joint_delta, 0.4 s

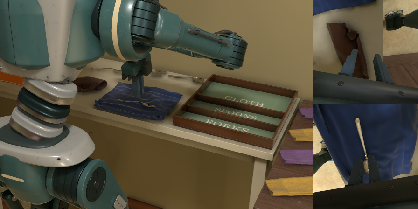R joints 60 34 -86 121 55 -91 -2, 352 -93 50, 12 -1 -99, 99 -6 12, 12. L joints 85 45 -99 125 80 -82 -33, 346 145 113, -1 0 -100, -92 40 1, 36. Torso joints 376. Base. Camera -886 -650 719, 82 33 -46, 38 -93 1

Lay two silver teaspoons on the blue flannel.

R504501504502506495500503 B500500500
